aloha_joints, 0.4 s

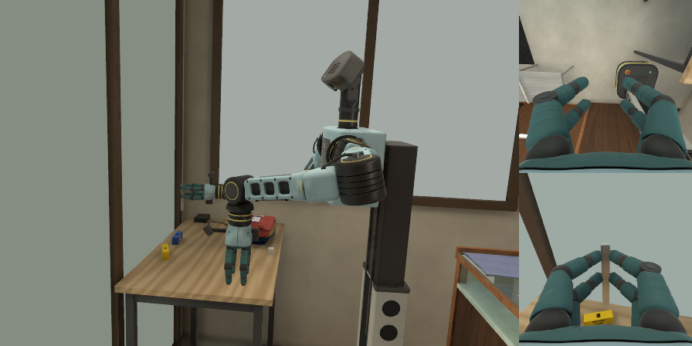R joints 15 40 -18 81 38 4 95, 672 -350 1082, 99 14 0, 14 -99 0, 5, tips 18 -10 130, 19 11 131, -19 11 130, -19 -10 130. L joints 104 90 -118 125 -99 78 -54, 357 359 1031, 1 0 -100, 0 -100 0, 45, tips 18 30 131, 19 -31 131, -19 -31 131, -19 31 131. Torso joints 836. Base. Camera 259 1319 1450, 5 -99 -16, -100 -6 4
[1.817, 1.571, -2.062, 2.190, -1.720, 1.366, -0.938, 0.40, 0.018, 0.030, 0.131, 0.019, -0.031, 0.131, -0.019, -0.031, 0.131, -0.019, 0.031, 0.131, 0.258, 0.701, -0.317, 1.417, 0.659, 0.067, 1.650, 0.05, 0.018, -0.010, 0.130, 0.019, 0.011, 0.131, -0.019, 0.011, 0.130, -0.019, -0.010, 0.130, 0.836, 0.000, 0.000, 0.000]

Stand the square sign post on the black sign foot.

[1.818, 1.563, -2.061, 2.194, -1.720, 1.368, -0.927, 0.40, 0.018, 0.030, 0.131, 0.019, -0.031, 0.131, -0.019, -0.031, 0.131, -0.019, 0.031, 0.131, 0.263, 0.711, -0.327, 1.409, 0.664, 0.077, 1.658, 0.00, 0.018, 0.011, 0.119, 0.019, -0.025, 0.105, -0.019, -0.023, 0.106, -0.019, 0.024, 0.105, 0.836, 0.014, -0.051, -0.024]
